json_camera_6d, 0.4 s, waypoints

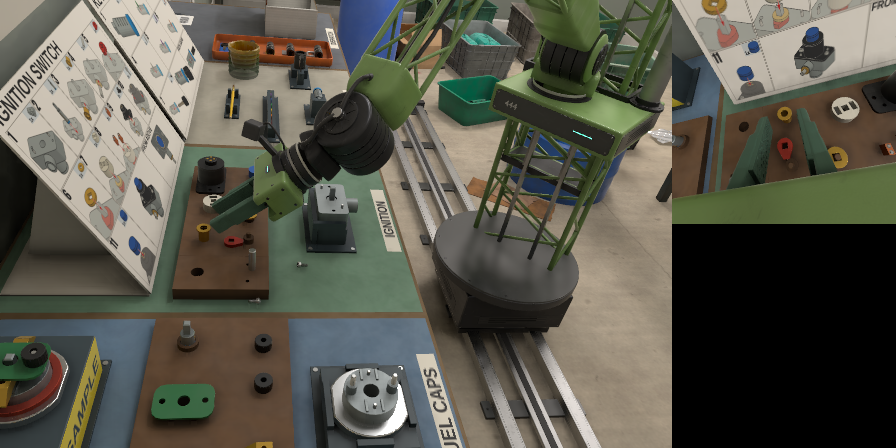R -178 -8 821, -84 47 25, -10 -61 79, 33. Base. Camera 559, 11 -80 -59
{"arm": {"position": [-0.178, -0.008, 0.821], "rotation": [-0.525, -0.641, -0.560, -0.102, -0.605, 0.789], "gripper": 0.033}, "base": [0.000, 0.000, 0.000]}

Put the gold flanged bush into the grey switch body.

{"arm": {"position": [-0.205, 0.006, 0.828], "rotation": [-0.528, -0.643, -0.555, -0.105, -0.599, 0.794], "gripper": 0.033}, "base": [0.000, 0.000, 0.000]}
